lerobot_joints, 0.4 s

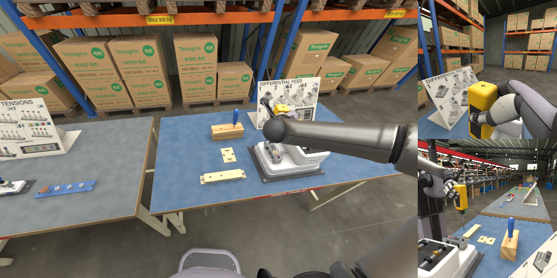R joints 144 45 32 118 -135 -75 169, 578 -250 309, 79 4 -61, 19 -96 18, 36, tips 18 14 107, 18 65 107, 2 60 107, -11 56 103. Torso joints 781. Base. Camera 131 2 653, 67 4 -74, 5 -100 0
{"j1.pos": 143.9, "j2.pos": 45.0, "j3.pos": 31.9, "j4.pos": 118.0, "j5.pos": -134.9, "j6.pos": -75.2, "j7.pos": 169.1, "grip.pos": 45, "thumb_x.pos": 17.6, "thumb_y.pos": 13.8, "thumb_z.pos": 106.8, "index_x.pos": 18.1, "index_y.pos": 65.0, "index_z.pos": 106.6, "middle_x.pos": 2.0, "middle_y.pos": 60.2, "middle_z.pos": 106.9, "ring_x.pos": -11.5, "ring_y.pos": 55.9, "ring_z.pos": 103.5, "t1.pos": 781.3, "forward.pos": 0.0, "left.pos": 0.0, "turn_left.pos": 0.0}

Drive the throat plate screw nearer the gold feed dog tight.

{"j1.pos": 150.0, "j2.pos": 64.6, "j3.pos": 29.6, "j4.pos": 127.9, "j5.pos": -143.0, "j6.pos": -82.1, "j7.pos": 159.6, "grip.pos": 27, "thumb_x.pos": 16.0, "thumb_y.pos": 47.8, "thumb_z.pos": 98.2, "index_x.pos": 17.9, "index_y.pos": 55.2, "index_z.pos": 105.5, "middle_x.pos": 3.2, "middle_y.pos": 46.6, "middle_z.pos": 102.0, "ring_x.pos": -10.2, "ring_y.pos": 45.9, "ring_z.pos": 100.1, "t1.pos": 782.4, "forward.pos": 0.0, "left.pos": 0.1, "turn_left.pos": 0.0}
